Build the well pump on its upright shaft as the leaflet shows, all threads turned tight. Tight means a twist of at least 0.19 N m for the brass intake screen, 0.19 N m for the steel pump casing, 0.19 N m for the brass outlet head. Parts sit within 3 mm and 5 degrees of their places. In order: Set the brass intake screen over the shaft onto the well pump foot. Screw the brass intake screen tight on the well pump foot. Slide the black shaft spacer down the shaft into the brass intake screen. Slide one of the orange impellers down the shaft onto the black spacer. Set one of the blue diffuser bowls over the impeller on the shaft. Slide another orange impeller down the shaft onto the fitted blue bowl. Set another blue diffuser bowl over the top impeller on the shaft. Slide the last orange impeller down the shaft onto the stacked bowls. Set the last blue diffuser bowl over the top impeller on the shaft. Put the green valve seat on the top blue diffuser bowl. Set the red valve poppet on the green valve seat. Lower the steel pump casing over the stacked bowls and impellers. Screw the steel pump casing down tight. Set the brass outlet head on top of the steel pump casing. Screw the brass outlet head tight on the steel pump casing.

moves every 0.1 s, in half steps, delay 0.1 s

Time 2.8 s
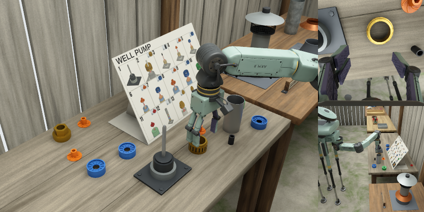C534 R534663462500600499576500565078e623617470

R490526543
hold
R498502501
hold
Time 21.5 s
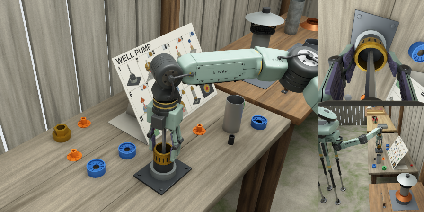C534 R505660438500600500421500562058e594604455

R500500500500542500500
hold
hold
hold
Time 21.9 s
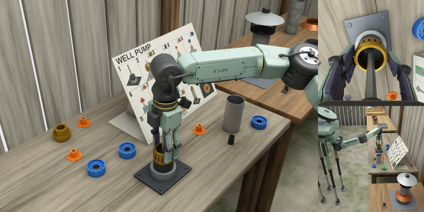C534 R505660438500600500440500580058e594603454

R500500500500500500510
R500500500500500500507
hold
hold
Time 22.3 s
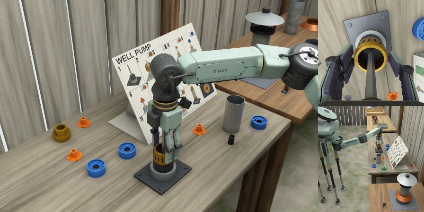C534 R505660438500600500440500580066e594603454

R500500500500478500500
R500500500500440500500
R500502500500406500500
R497500499500386500500
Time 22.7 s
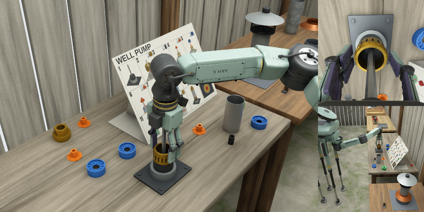C534 R505660438500600500421500561065e594604455

R499500498500376500500
R500500500500372500500
R500502500500370500500
R500500500500374500500
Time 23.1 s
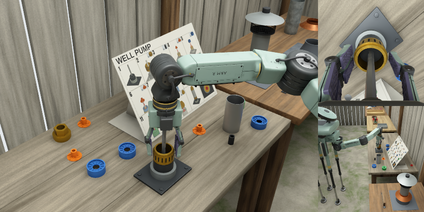C534 R505661438500600500402500479066e593608456

R500500500500374500500
R500500500500374500500
R500500500500372500500
R500500500500370500500
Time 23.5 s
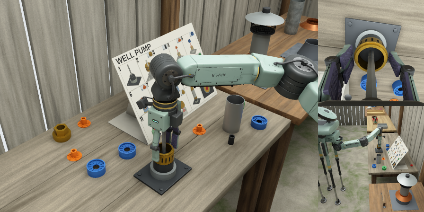C534 R505660438500600500455500411066e593612457

R502500499500374500500
R500500500500374500500
R500500500500372500500e495522503
R500500500500370500500
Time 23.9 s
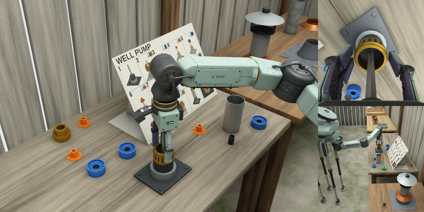C534 R505660438500600500541500409066e592615458

R500502500500370500500
R500500500500372500500e502492499
R500500500500374500500
R500498500500374500500
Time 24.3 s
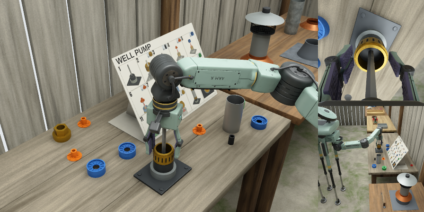C534 R505660438500600500599500487066e591617458

R500502500500386500500
R500500500500410500500
R500500500500440500483
R500500500500472500500
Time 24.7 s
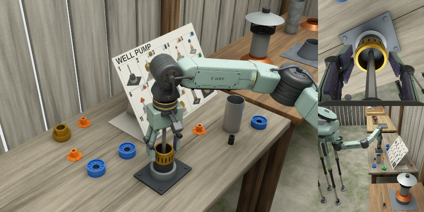C534 R505660438500600500589500546066e591618458

hold
hold
hold
hold
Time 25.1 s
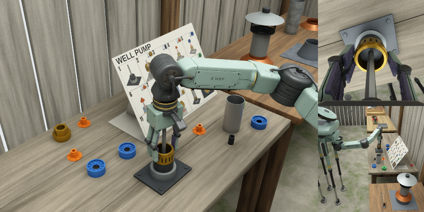C534 R505660438500600500585500552059e591619458

hold
hold
R500500500500522500500
R500500500500560500500
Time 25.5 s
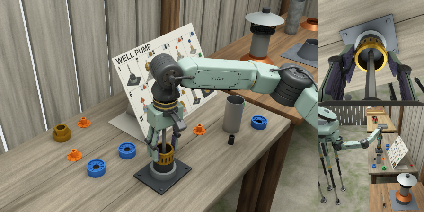C534 R505660438500600500588500548058e591618458

R500500500500594500500
R500500500500614500500
R500500500500624500500
R500500500500626500500
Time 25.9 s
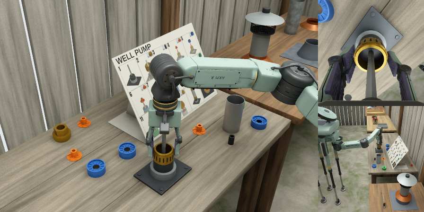C534 R505661438500600500597500475058e592616458

R500500500500626500500
R500500500500630500500
R500500500500628500500
R500500500500628500500
